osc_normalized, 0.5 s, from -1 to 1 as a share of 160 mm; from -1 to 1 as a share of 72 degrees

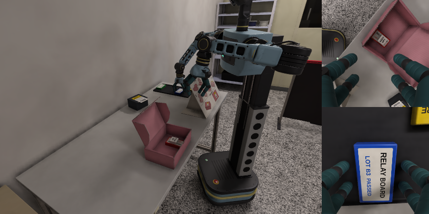R 338 -410 843, -1 0 -100, -78 62 1, 76, tips 18 -46 131, 19 46 131, -19 46 131, -19 -46 131. L 396 297 1145, 21 0 -98, 97 11 21, 52, tips 19 34 131, 19 -34 131, -19 -34 131, -19 34 131. Base. Camera 611 1073 1501, -6 -88 -48, -99 9 -5

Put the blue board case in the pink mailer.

[0.000, 0.000, 0.000, 0.000, 0.000, 0.000, 0.09, 0.000, 0.084, 0.000, 0.000, -0.077, 0.000, 0.000, -0.073, 0.000, 0.000, 0.072, 0.000, 0.000, 0.000, 0.000, 0.000, 0.000, 0.000, 0.06, 0.000, 0.000, 0.000, 0.000, 0.000, 0.000, 0.000, 0.000, 0.000, 0.000, 0.000, 0.000, 0.000, 0.000, 0.000]
